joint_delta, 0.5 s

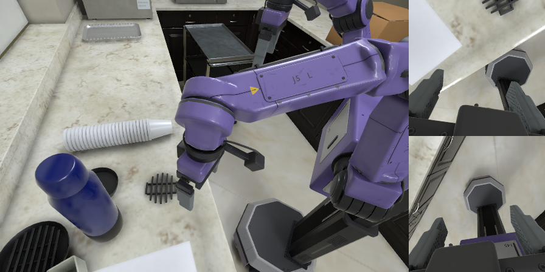R joints 145 3 73 61 94 135 -172, 424 22 373, 0 1 -100, -1 -100 -1, 94. L joints 170 -10 -40 102 42 -92 -15, 394 435 250, 0 0 -100, 0 -100 0, 94. Torso joints 725. Camera 302 627 636, 29 -61 -74, -86 -50 7

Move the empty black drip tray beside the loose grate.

R499498499496499501498500 L449519523464485548466429
